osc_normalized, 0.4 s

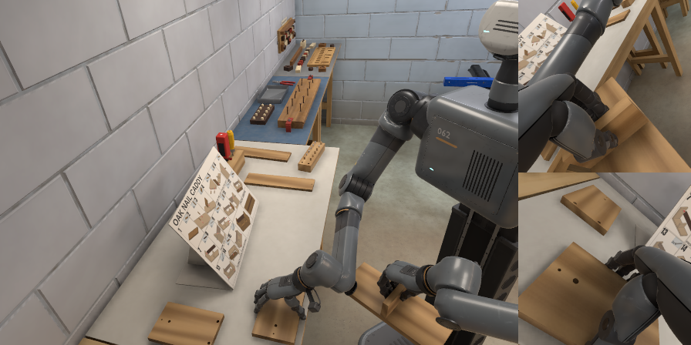R 590 -113 11, 6 -1 -100, 74 -67 5, 96, tips 17 -20 118, 30 110 121, 6 110 123, -18 109 120. L 327 51 113, 2 -8 -100, -17 98 -8, 9, tips 17 -32 123, 25 -59 125, 6 -57 124, -13 -56 122. Base. Camera 834 414 892, -32 -76 -57, -89 44 -8

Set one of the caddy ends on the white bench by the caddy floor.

[0.003, 0.000, 0.016, 0.000, 0.000, 0.000, -1.00, -0.007, 0.004, -0.002, -0.002, -0.020, 0.005, 0.000, -0.007, 0.000, 0.000, -0.009, 0.001, 0.000, 0.000, 0.000, 0.000, 0.000, 0.000, 1.00, 0.000, 0.000, 0.000, 0.000, 0.000, 0.000, 0.000, 0.000, 0.000, 0.000, 0.000, 0.000, 0.000, 0.000, 0.000]
